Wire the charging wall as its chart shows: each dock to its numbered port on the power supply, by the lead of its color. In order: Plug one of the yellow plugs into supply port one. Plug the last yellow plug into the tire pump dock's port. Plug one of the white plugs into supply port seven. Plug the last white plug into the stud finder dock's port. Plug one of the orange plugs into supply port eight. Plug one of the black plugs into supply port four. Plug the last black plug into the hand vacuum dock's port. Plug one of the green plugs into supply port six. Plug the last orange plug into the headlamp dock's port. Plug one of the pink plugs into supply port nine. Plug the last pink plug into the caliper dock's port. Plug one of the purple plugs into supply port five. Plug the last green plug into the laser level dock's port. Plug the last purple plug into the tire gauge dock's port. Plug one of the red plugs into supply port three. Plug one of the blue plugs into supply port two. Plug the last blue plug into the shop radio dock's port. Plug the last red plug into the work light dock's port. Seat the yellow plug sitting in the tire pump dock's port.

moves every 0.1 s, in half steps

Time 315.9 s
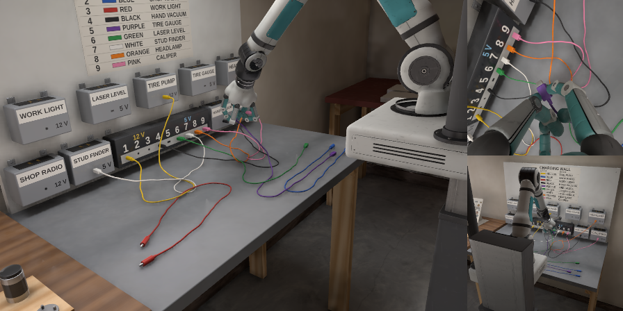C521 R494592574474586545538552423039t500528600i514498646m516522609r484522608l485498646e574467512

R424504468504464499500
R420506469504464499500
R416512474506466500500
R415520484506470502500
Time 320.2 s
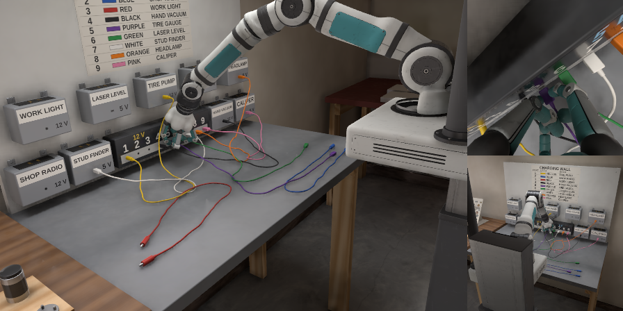C521 R439613585459583537562556445039t500528599i514504644m516522609r484522608l485504644e542505525

R506498500
hold
R502498501500500500500
hold
hold
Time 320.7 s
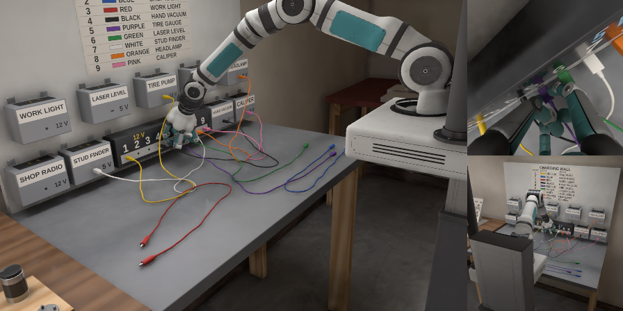C521 R440613585457583536564556448039t500528600i514502645m516522609r484522608l485502645e543504525

R495494503
R492490504
R492494504
R496500507
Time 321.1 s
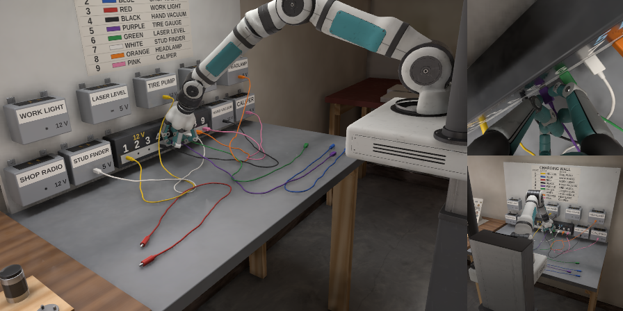C521 R439613585457583536564556448039t500528599i514503645m516522609r484522608l486503645e543504525

R496504505
R497504503
R496500505
R496496505
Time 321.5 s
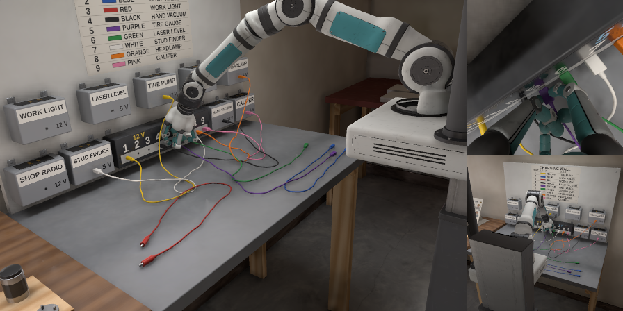C521 R439613585457583536564556448039t500528600i514504644m516522609r484522608l485503644e543505525

R498492506
R498490506
R496496505
R496500505
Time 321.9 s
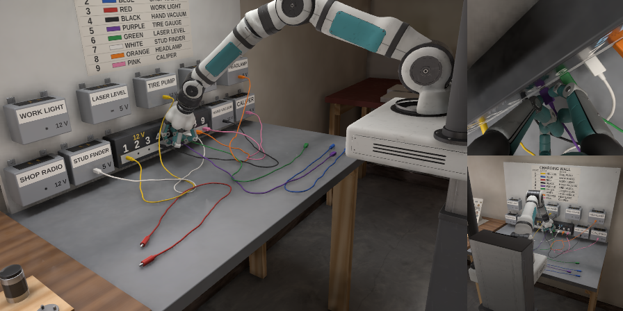C521 R439613585457583536564556448039t500528599i514504644m516522609r484522608l485504644e543505525

R498504506
R498504506
hold
R497494503
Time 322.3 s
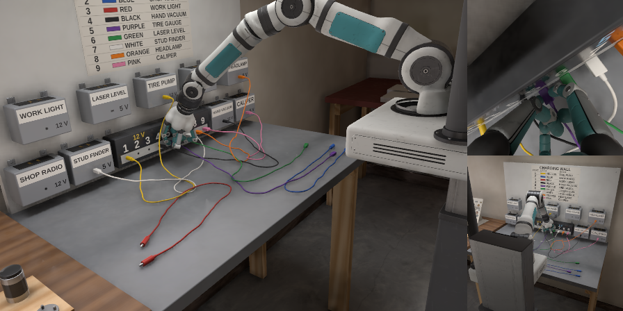C521 R439613586457583536564556448039t500528600i514503644m516522609r484522608l485504644e542505526

R497490501
R497492501
R497496503
R499500504
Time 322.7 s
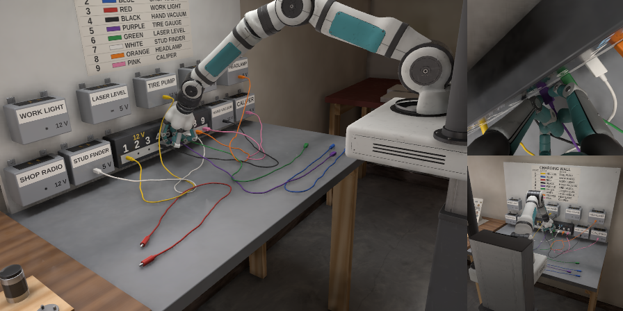C521 R439613586457583536564556448039t500528599i514503645m516522609r484522608l485503644e543505525

R499504504
R497506503
R497500503
R499494504
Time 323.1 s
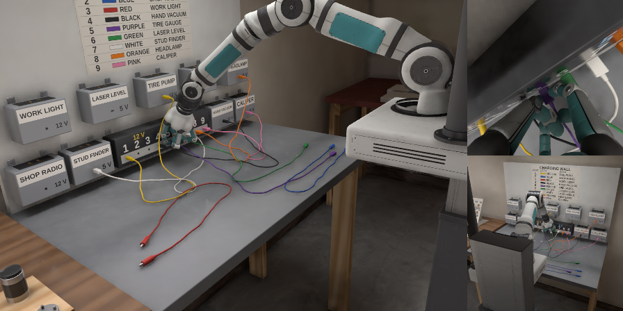C521 R439613586457583536564556448039t500528600i514503645m516522609r484522608l485503644e542506526

R498492506
R498490506
R498494506
R499498504
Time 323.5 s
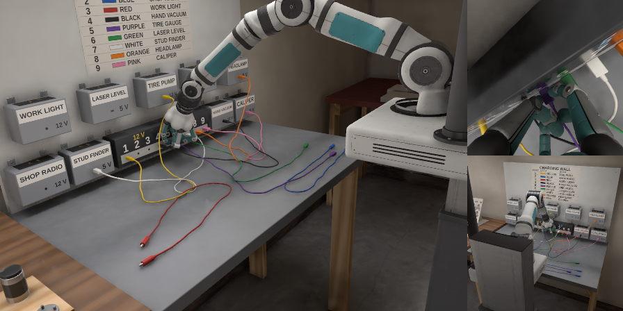C521 R439613586457583536564556448039t500528599i514504644m516522609r484522608l485504644e542505526

R499500504
R498502506
R498500506
R496496505
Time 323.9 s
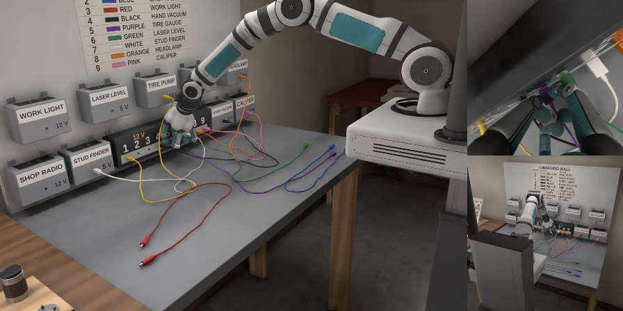C521 R439613586457583536564556448039t500528600i514504644m516522609r484522608l485504644e542506526

hold
hold
Ri506498500l494498500
hold
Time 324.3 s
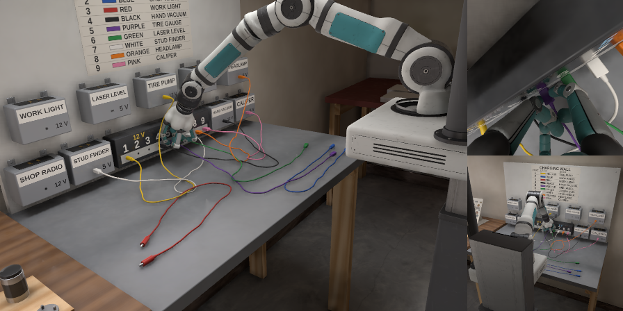C521 R438613586457583536564556448039t500528599i516504644m516522609r484522608l484503644e542506526

hold
Ri506497500l494497500
Ri506494501l495494501
Ri503493502l498494502
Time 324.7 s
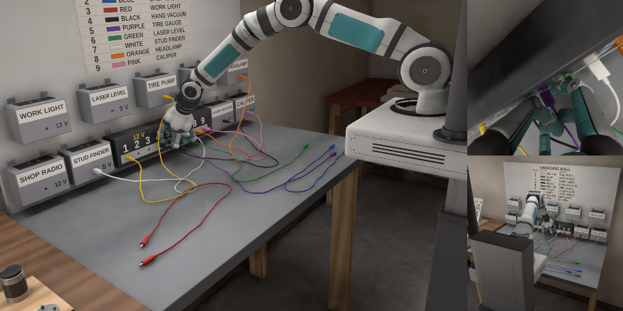C521 R438613587456582536564557448039t500528599i522500644m516522609r484522608l478500644e542506526

R503496499i503491503l499491503
Ri503489504l500490503
Ri504488504l499489503
Ri504488504l498489503
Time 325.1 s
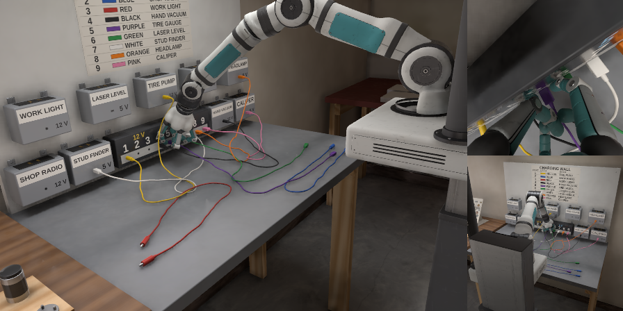C521 R438614586457583536564556448039t500528600i522497646m516522609r484522608l479497646e542506526

Ri505488503l497489503
Rl495489503
R496490505
R507476498
R520458485
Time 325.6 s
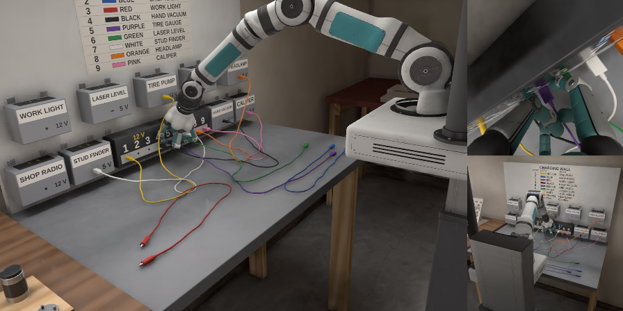C521 R439613585457583536564556448039t500528599i523494646m516522609r484522608l478494647e543504525

R543450466i499503499l500503498
R567456451500502500500i496510497l502510497
R585466448497506497500i496508498l503508498
R594476451494512494500i497501499l502501500
